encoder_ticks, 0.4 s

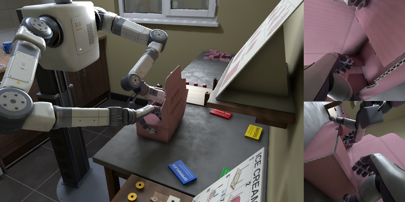R joints 46 60 -87 111 121 8 -99, 498 -124 77, 64 23 -73, 13 90 41, 58, tips 15 11 124, 22 85 125, 4 83 125, -12 83 122, -27 85 110. L joints 71 9 -113 102 33 -109 91, 455 68 57, 1 57 -82, -100 -3 -4, 91, tips 14 6 125, 23 -102 125, 2 -97 125, -13 -94 121, -27 -92 108. Torso joints 753. Base. Camera 713 -860 602, -27 84 -47, 95 30 -2
2567,2725,1063,3314,3425,2135,917,58,15,11,124,22,85,125,4,83,125,-12,83,122,-27,85,110,2861,2154,762,3212,2418,803,3089,91,14,6,125,23,-102,125,2,-97,125,-13,-94,121,-27,-92,108,753,0,0,2048

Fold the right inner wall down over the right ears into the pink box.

2627,2702,965,3286,3466,2169,876,48,15,19,124,22,81,126,4,81,126,-12,78,122,-27,80,109,2860,2153,763,3207,2420,807,3086,89,15,5,125,21,-99,126,4,-97,125,-13,-94,121,-28,-95,107,753,0,0,2048
